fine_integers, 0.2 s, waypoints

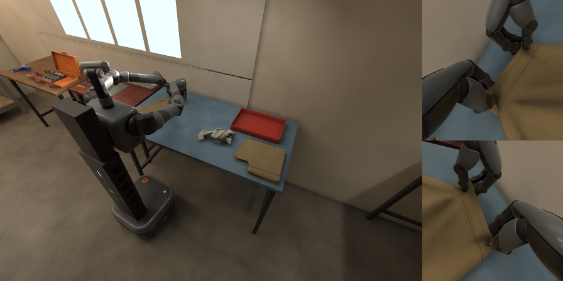R 742 51 34, -6 -4 -100, 83 56 -7, 0, tips 17 37 124, 24 55 126, 6 52 126, -13 48 121. L 741 178 32, -6 3 -100, -87 48 7, 0, tips 17 -41 122, 24 -56 124, 6 -53 125, -13 -49 121. Base. Camera -423 -904 965, 62 35 -70, 50 -87 1
74168,5135,3384,-14602,-27393,930,0,1684,3725,12356,2418,5512,12563,560,5222,12620,-1264,4795,12124,74109,17795,3229,15805,-26746,-920,0,1732,-4099,12241,2433,-5629,12439,560,-5334,12533,-1269,-4850,12148,0,0,0

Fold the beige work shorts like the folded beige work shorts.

73346,5030,5060,-14517,-27453,858,0,2100,6665,10926,2238,3538,11606,560,3934,11926,-1232,4736,12096,73340,17902,5002,15661,-26662,-1136,32,2037,-6675,11035,2338,-4078,11814,560,-4337,12037,-1282,-4794,12128,0,-1,3
